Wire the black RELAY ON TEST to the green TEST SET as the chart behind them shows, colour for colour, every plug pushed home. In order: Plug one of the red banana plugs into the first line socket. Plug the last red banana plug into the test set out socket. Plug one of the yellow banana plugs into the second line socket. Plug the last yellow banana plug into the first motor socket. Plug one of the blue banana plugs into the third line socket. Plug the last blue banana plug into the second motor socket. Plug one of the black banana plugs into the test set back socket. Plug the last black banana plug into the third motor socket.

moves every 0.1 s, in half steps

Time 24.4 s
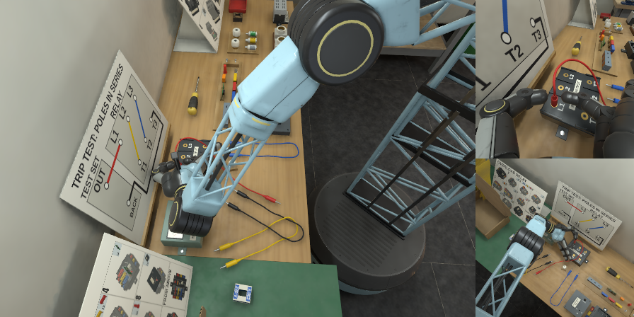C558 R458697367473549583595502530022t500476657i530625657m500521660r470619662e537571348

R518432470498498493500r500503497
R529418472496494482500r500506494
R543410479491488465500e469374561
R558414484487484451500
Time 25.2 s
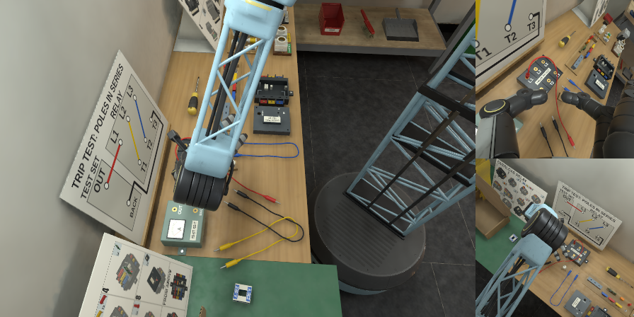C558 R480671358491573567577462551022t500476657i530625657m500521660r470619662e529529368

R594492483462484437500
R595498482457484439500
R599504481452484443500
R599508483448484447500
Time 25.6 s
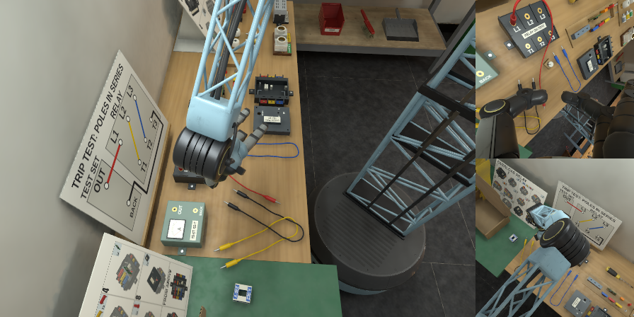C558 R500670354518587545550452572022t500476657i530625657m500521660r470619662e530525389

R596520484444486454500
R592534485442488459500
R577548486448498467500e533590621
R561560489454508474500e535604603
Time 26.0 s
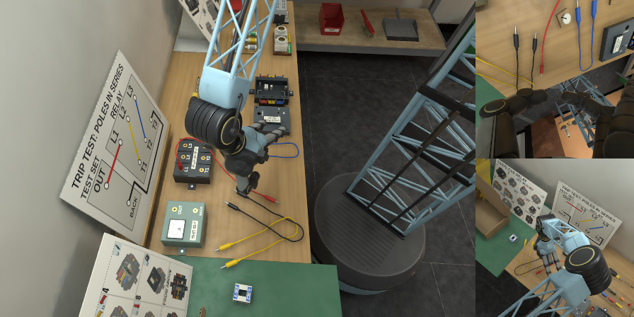C558 R519676350540590515532471590022t500476657i530625657m500521660r470619662e535535413

R541570493467514480500
R527574496477514486500
R518574498484514490500
R515574499485512493500
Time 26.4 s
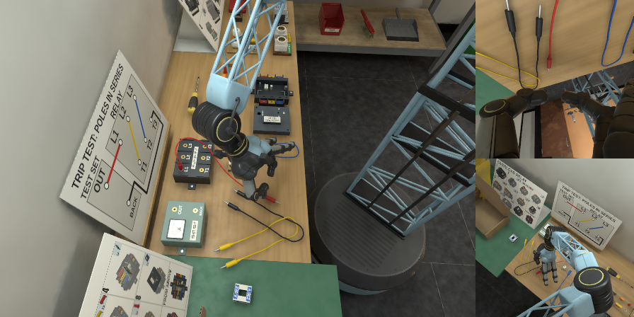C558 R525690348550586495538484591022t500476657i530625657m500521660r470619662e540554423

R512564502489510494500
R508550501493508496500
R505528497496506499500
hold
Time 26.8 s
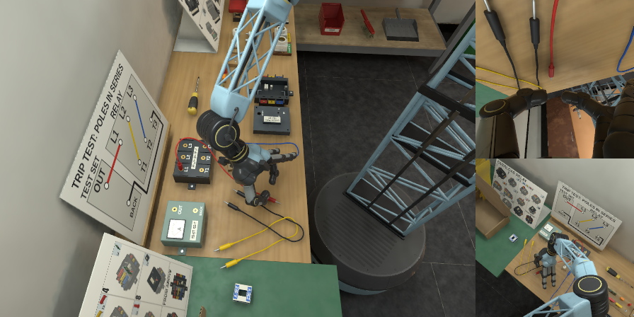C558 R527701348553584487542487590022t500476657i530625657m500521660r470619662e543565425

hold
hold
hold
hold
hold
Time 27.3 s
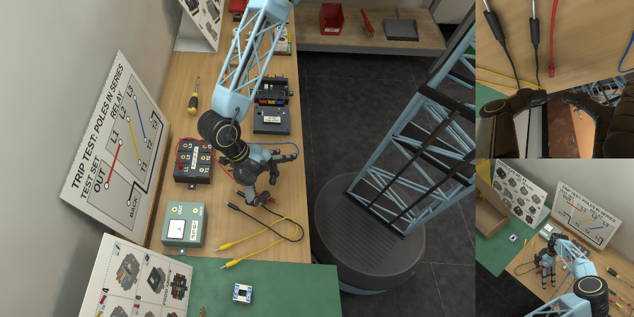C558 R527701348552584487543488590022t500476657i530625657m500521660r470619662e543564425

R498528499
R498554499
R501562498
R498550499500502500500
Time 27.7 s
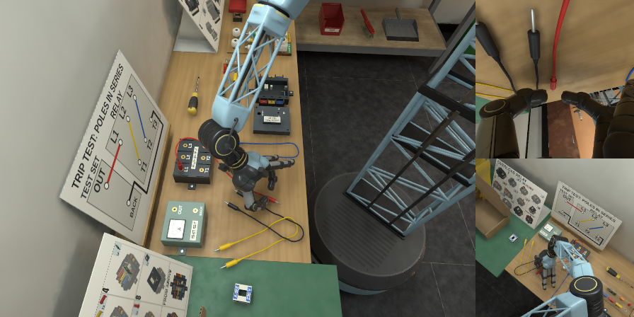C558 R527710348553584487543488590022t500476657i530625657m500521660r470619662e544571422

R500540500
R502530501
R500516500
R500506500
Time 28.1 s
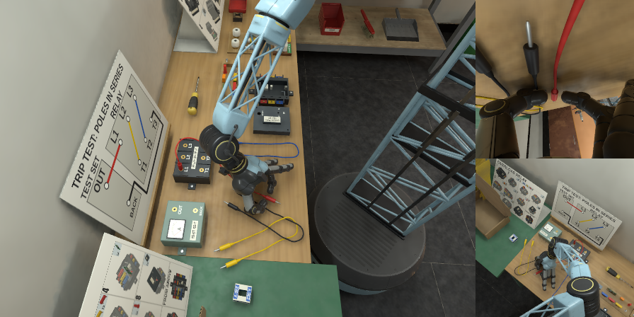C558 R527716348553584486544488589022t500476657i530625657m500521660r470619662e545576420

Rt500500501
hold
Rm500499500
Rt500504501m500496500
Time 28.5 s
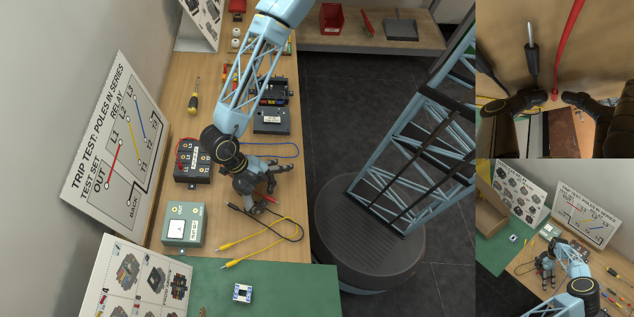C558 R527716348552584486543488589021t500476657i530625657m500521660r470619662e545576420

R503500499m500495500
Rt500505500m500495500
Rt500504500m500495500
Rt500504500m500495500
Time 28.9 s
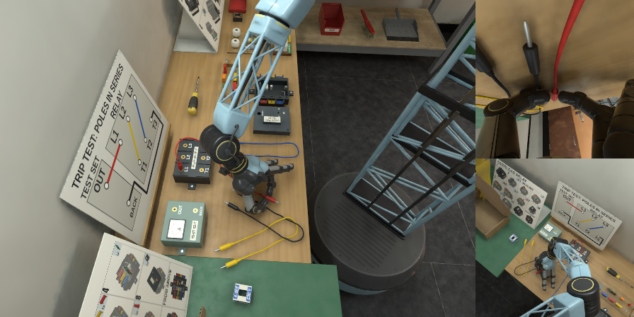C558 R527715348552584486544488589011t500481658i530625657m500515660r470619662e545576420

Rm500495500
Rt500504500m500495500
Rt500504500m500495500
Rt500500499m500499499
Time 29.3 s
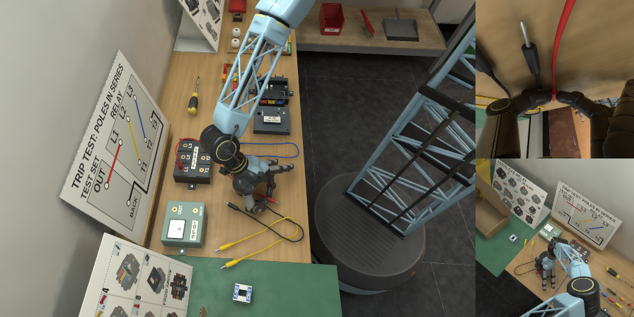C558 R527715348552584486544488589005t500483659i530625657m500512661r470619662e545576420

Rt500502498i500498501m500495497r500505496
Rt500504497i500495505m500492495r500501499
Rt500506497i500493506m500491495r500496503
R500498500t500507497i500492506m500488494r500494505
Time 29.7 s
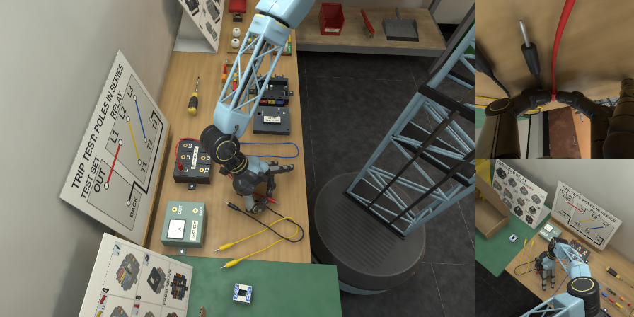C558 R527715348552584486544488589005t500483658i530619662m500512660r470615665e545576420

R500488500t500511494i500492506m500482489r500495504
R498474499501498503500t500508496i500492506m500487493r500496503
R493454496506490506500i500492505
R485436493514482509500i500492505r500496502e475434481
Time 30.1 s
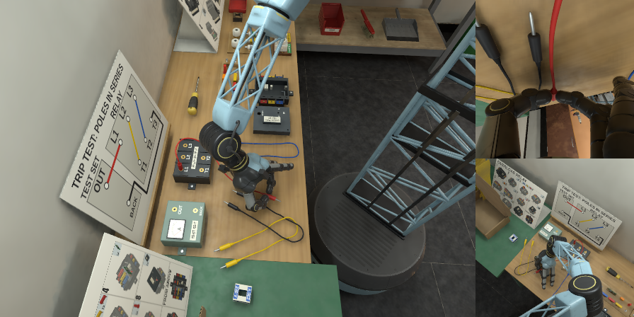C558 R526709347550586491540486591005t500483658i530609669m500511661r470610669e543571421

R477414488520474515500t500509495i500492505m500485491e462412462
R468402487527468520500t500511494i500492505m500482489r500499501e456388443
R455404483537462529500t500513493i500492504m500479487r500494503e450374405
R442416478542462538500t500514491m500477484
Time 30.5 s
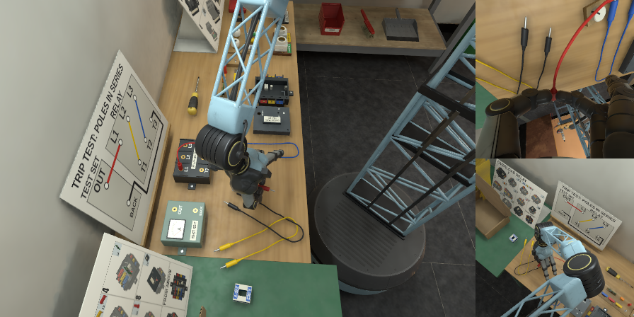C558 R518690345534592519522473594005t500483658i530599674m500511661r470605672e535550410

R429432474543470548500t500516490m500475482r500496502
R418446474542480556500t500517489i500496502m500474481r500495502
R408460473538486563500r500495502e486438360
R402470471530490567500i500497501
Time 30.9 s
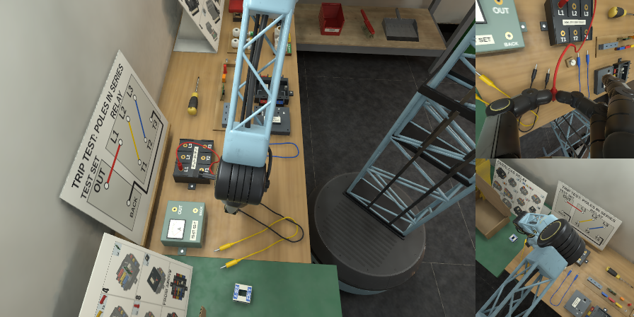C558 R500680341493588546525457587004t500483658i530595676m500511661r470598675e529531382

R401478473521494570500r500495502
R401482475513496574500
R400488477504496575500e505516417
R400494477496498575500e505536436
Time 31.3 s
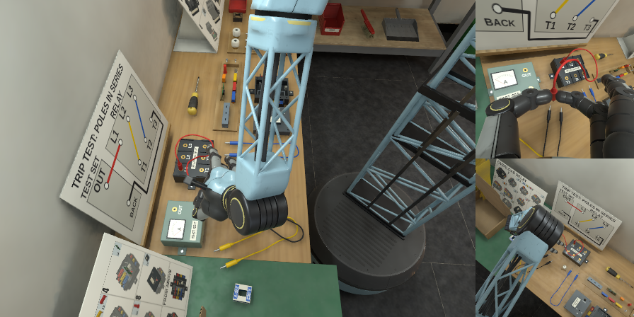C558 R479677336452571551542468585004t500483658i530594676m500511661r470595676e530529362

R404506478491498571500e505556449
R413518481488500566500
R433538486490502554500
R455552489494504538500
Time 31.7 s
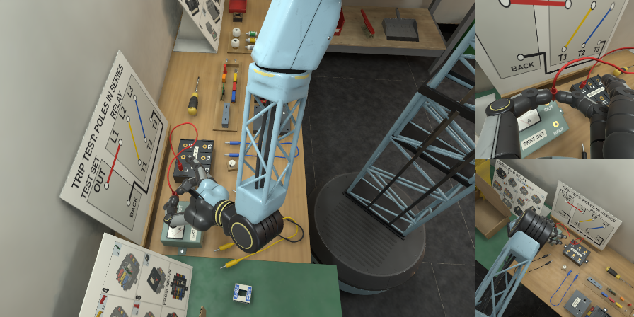C558 R462681332428550548552493585005t500483658i530594676m500511661r470594676e531543353

R472556495496504524500
R482546496497502516500
R491528501499502510500
R497512501
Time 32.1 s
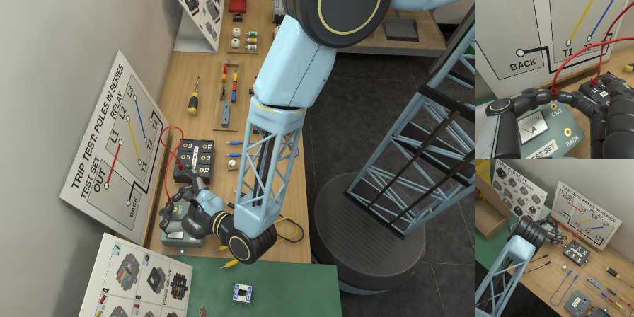C558 R459689332425544549554500584005t500483658i530594676m500511661r470594676e533556349

Rt500514491i500499501m500478485r500499501
Rt500510494i500496502m500483490r500496502
Rt500508495i500497501m500487492
Ri500499500r500499500
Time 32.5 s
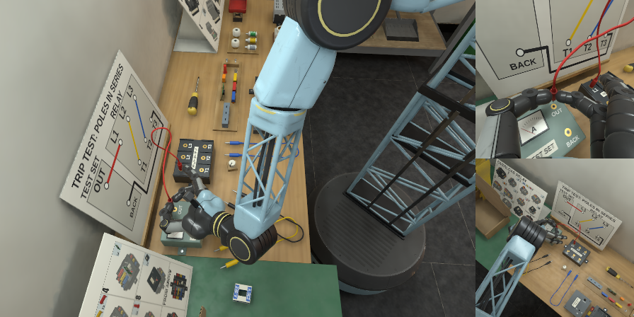C558 R459689332424544549554500584005t500483658i530591678m500511661r470591678e533557348

Ri500502499r500501499
hold
hold
Rr500502500
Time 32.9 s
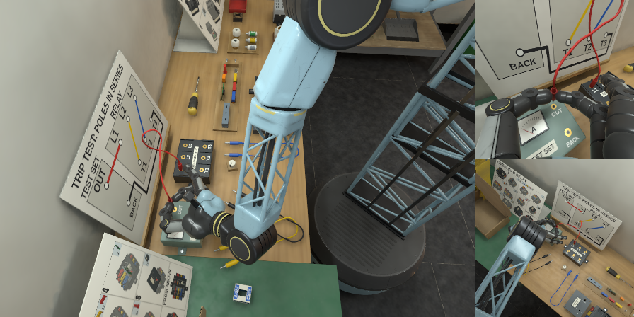C558 R459689332424544549554500584005t500483658i530593677m500511661r470593677e533557349

hold
hold
hold
R499508502496500494500
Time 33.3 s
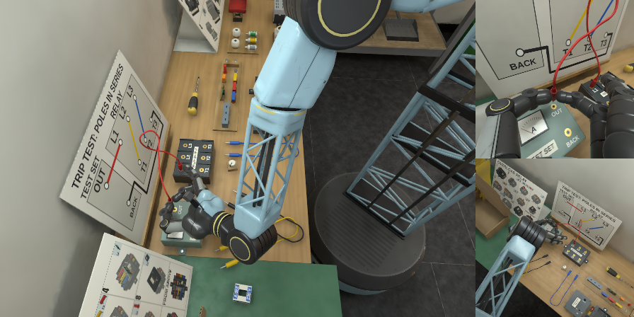C558 R459689332424544549554500584005t500483658i530593677m500511661r470594677e533557348

R501514503492500491500
R501518504491498489500t500509495i500501500m500485491
R503518503493498489500t500508495m500487492
R499514502t500509495m500485491
